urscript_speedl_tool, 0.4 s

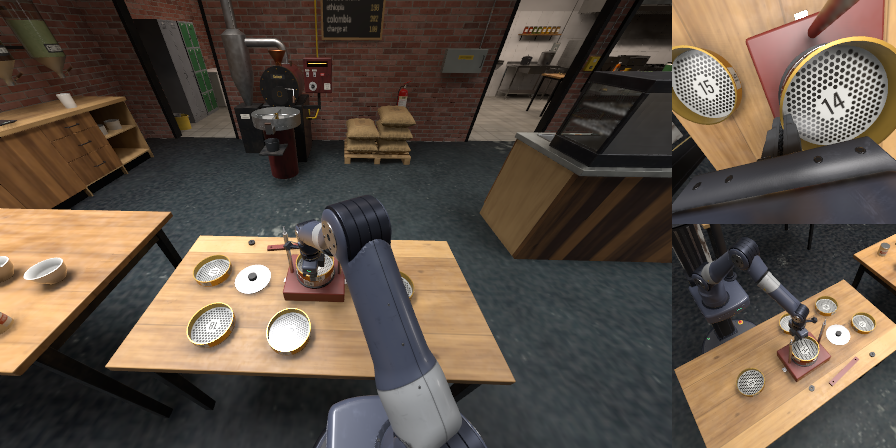R -84 686 510, 0 100 0, 3 0 100, 3. Base. Camera 814, 0 64 77, 100 0 0

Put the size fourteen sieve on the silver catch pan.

speedl(in_tool([0.000, 0.000, 0.000, 0.00, 0.00, 0.00]), a=5)
rq_move(176)
set_base([0.000, 0.000, 0.000])
